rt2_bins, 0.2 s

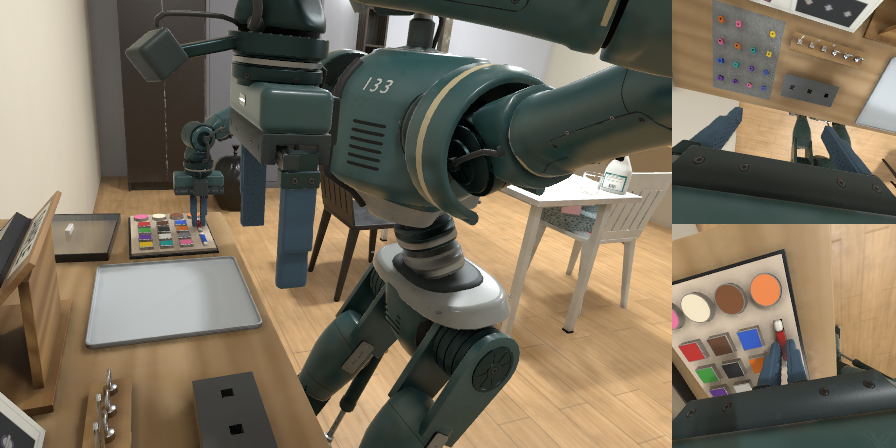R 294 -473 29, 0 0 -100, -100 0 0, 9. L 332 317 309, 0 0 -100, 0 -100 0, 110. Base. Camera 428 661 455, -38 -86 -34, -92 37 9

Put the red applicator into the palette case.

0 128 128 128 128 128 128 255 128 128 128 128 128 128 0 128 128 128
